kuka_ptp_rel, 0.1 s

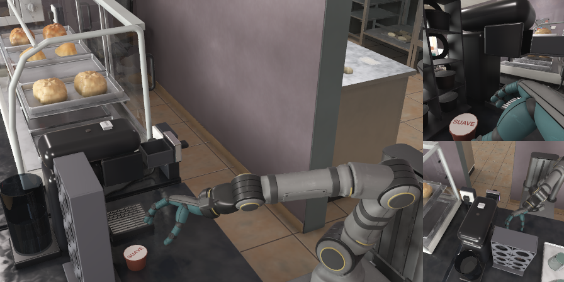R joints 63 -28 46 116 -12 25 89, 497 -97 75, 73 5 -68, 22 -96 16, 63, tips 13 2 105, 18 77 105, 3 78 105. Torso joints 533. Camera 772 751 781, -38 -79 -48, -90 43 -1

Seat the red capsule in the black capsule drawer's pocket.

PTP_REL {A1 1.13, A2 -0.24, A3 1.13, A4 -0.17, A5 -0.05, A6 -0.21, A7 1.30}
GRIP(63.7)
